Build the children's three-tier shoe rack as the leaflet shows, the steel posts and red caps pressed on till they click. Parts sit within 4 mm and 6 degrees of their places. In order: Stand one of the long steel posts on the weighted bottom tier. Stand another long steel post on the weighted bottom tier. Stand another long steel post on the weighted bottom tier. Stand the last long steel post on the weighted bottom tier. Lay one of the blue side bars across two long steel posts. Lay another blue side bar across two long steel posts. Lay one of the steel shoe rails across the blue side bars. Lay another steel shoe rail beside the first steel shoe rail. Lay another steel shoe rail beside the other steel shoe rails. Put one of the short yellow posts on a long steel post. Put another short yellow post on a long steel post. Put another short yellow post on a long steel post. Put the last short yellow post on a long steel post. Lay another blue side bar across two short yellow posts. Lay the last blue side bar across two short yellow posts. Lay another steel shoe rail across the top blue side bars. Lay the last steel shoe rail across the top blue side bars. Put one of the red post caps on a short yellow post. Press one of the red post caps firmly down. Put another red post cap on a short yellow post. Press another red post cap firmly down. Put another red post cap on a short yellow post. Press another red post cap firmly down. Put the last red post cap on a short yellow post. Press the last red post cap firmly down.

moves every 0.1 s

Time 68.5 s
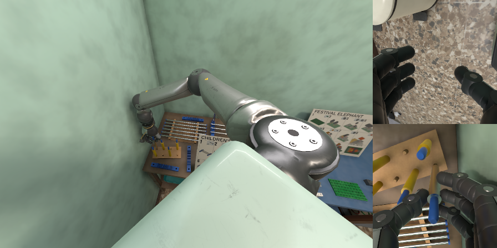C552 R451669357500600500403500524011t500485645i523511646m500513644r477504644e517565356 L482770133502591458526540588050t500534645i523467647m500467647r477467647e456633178 E459552

R522485523
R531490533e526488509
R538494539500499500500 Le500500500
R542496542
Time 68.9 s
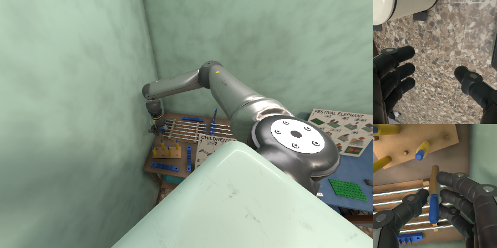C552 R464664370500600500403500523011t500485645i523511646m500513644r477504644e528560359 L482770133502591458526540588050t500534645i523467647m500467647r477467647e456633177 E459552

R546497540500499500500
R548497536
R551496532501498500500
R554495528
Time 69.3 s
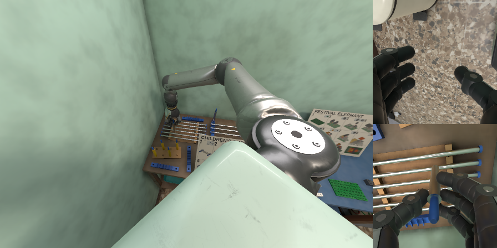C552 R485663387500600500402500521011t500485645i523511646m500513644r477504644e545558361 L482770133502591458526540588050t500534645i523467647m500467647r477467647e456633177 E459552

R557495520500499500500e543491497
R560496512500499500500e545491495
R560496502500498500500
R560496495
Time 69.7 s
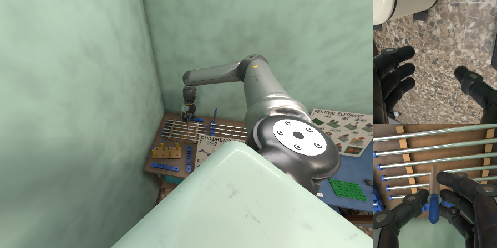C552 R510662392500600499402500519011t500485645i523511646m500513644r477504644e565555358 L482770133502591458526540588050t500534645i523467647m500467647r477467647e456633177 E459552

R560496490500499500500
R559496485
R556496481500499499500
R551497480
